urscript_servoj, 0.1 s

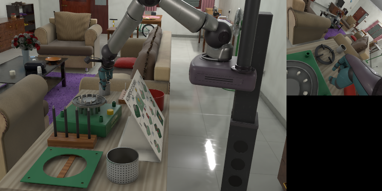R joints -33 62 -32 91 -23 21 94, 612 0 163, -1 -2 -100, 59 -81 1, 10, tips 15 29 124, 15 65 126, 7 44 74, -10 40 66, -21 39 60. Torso joints 858. Base. Camera -37 1343 666, 29 -89 -35, -95 -31 3
servoj([-0.5723, 1.0876, -0.5557, 1.5873, -0.4040, 0.3708, 1.6392])
rq_move(228)
set_thumb([0.015, 0.029, 0.124])
set_index([0.015, 0.065, 0.126])
set_middle([0.007, 0.044, 0.074])
set_ring([-0.010, 0.040, 0.066])
set_little([-0.021, 0.039, 0.060])
set_torso([0.858])
set_base([0.000, 0.000, 0.0000])

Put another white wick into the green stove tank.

servoj([-0.4233, 1.1157, -0.5529, 1.5748, -0.4268, 0.3186, 1.6324])
set_thumb([0.015, 0.029, 0.125])
set_index([0.015, 0.064, 0.126])
set_middle([0.007, 0.044, 0.075])
set_ring([-0.010, 0.040, 0.065])
set_base([0.000, 0.000, 0.0001])
